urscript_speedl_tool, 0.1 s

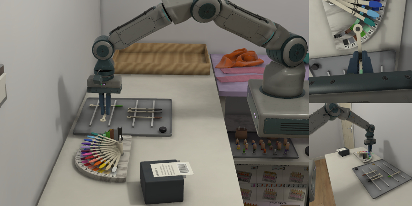R -165 686 1628, 0 100 0, -100 0 7, 7. Base. Camera 806, 0 37 93, 100 0 0

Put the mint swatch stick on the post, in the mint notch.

speedl(in_tool([0.195, -0.008, 0.019, -0.07, 0.05, -1.80]), a=5)
rq_move(255)
set_base([0.000, 0.000, 0.00])
